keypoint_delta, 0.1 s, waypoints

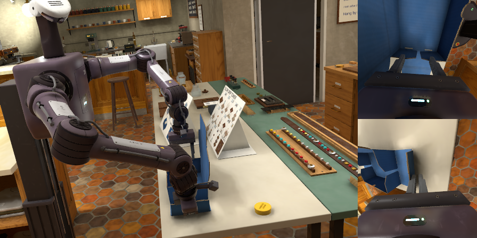R -31 634 981, 4 85 53, 8 52 -85, 7. L -44 599 1330, 1 100 0, -100 1 -6, 66. Base. Camera 687, -3 30 95, 99 11 0

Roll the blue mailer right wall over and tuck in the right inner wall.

R501502501492444566501518490 L499511503493498498502500498 B500500500
